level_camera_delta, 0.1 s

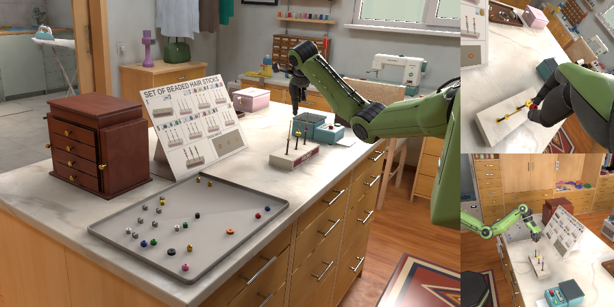R 233 350 1332, 9 100 -1, 9 0 100, 3, tips 17 35 124, 16 60 125, 7 45 64, -11 42 57. Base. Camera 551, 1 36 93, 100 -4 0

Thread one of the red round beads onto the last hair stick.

R489513500500496500497t501505499i501495499m500500500r500500500 B500500500
